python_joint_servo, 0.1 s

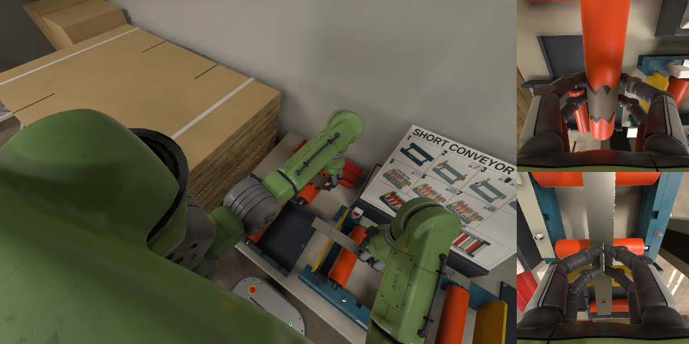R joints -13 -43 85 74 114 155 -53, 388 -127 163, 0 0 -100, -100 0 0, 0, tips 18 -9 145, 18 6 146, -18 7 146, -18 -9 146. L joints -12 -7 86 26 48 -132 147, 528 102 169, 0 0 -100, -6 -100 0, 42, tips 19 29 146, 18 -29 146, -18 -29 146, -18 29 146. Torso joints 760. Base. Camera 89 42 789, 44 34 -83, 60 -80 0
right.servo_j([-0.230, -0.754, 1.482, 1.286, 1.982, 2.711, -0.931])
right.gripper.move(0.000)
right.move_thumb(0.018, -0.009, 0.145)
right.move_index(0.018, 0.006, 0.146)
right.move_middle(-0.018, 0.007, 0.146)
right.move_ring(-0.018, -0.009, 0.146)
left.servo_j([-0.210, -0.123, 1.505, 0.449, 0.843, -2.304, 2.568])
left.gripper.move(0.042)
left.move_thumb(0.019, 0.029, 0.146)
left.move_index(0.018, -0.029, 0.146)
left.move_middle(-0.018, -0.029, 0.146)
left.move_ring(-0.018, 0.029, 0.146)
torso.move(0.760)
base.move(0.000, 0.000, 0.000)

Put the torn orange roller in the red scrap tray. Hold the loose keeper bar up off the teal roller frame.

right.servo_j([-0.230, -0.755, 1.484, 1.286, 1.981, 2.713, -0.932])
right.move_thumb(0.018, 0.016, 0.130)
right.move_index(0.018, -0.030, 0.119)
right.move_middle(-0.018, -0.028, 0.121)
right.move_ring(-0.018, 0.029, 0.119)
left.servo_j([-0.187, -0.029, 1.391, 0.480, 0.805, -2.282, 2.324])
left.gripper.move(0.028)
left.move_thumb(0.018, 0.001, 0.134)
left.move_index(0.018, 0.010, 0.129)
left.move_middle(-0.018, 0.011, 0.128)
left.move_ring(-0.018, -0.010, 0.128)
